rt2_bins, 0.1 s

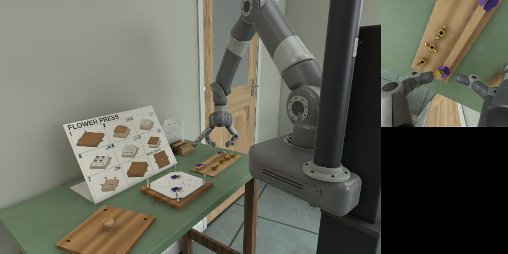R 561 -106 860, 0 0 -100, 72 69 0, 44, tips 0 -35 158, 30 124 157, 0 32 160, -30 122 159. Base. Camera -293 671 1279, 79 -55 -27, -58 -81 -3

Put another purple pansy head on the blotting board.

0 129 126 124 129 129 127 182 128 128 128 128 128 128 128 128 128 128 128 128 128 128 128
